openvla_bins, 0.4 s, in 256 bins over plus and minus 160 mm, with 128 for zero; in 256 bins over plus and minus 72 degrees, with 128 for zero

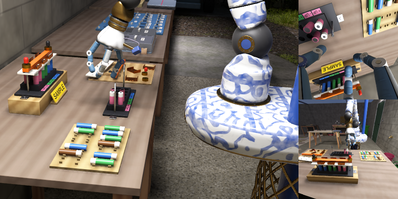R -161 -90 1236, -40 88 26, -70 -11 -71, 53, tips 0 -61 146, 18 10 146, -18 10 146. Base. Camera 557, 5 -92 -39

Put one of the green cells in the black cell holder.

101 183 80 128 170 125 95 128 128 128 128 128 128 128 128 128 128 128 128
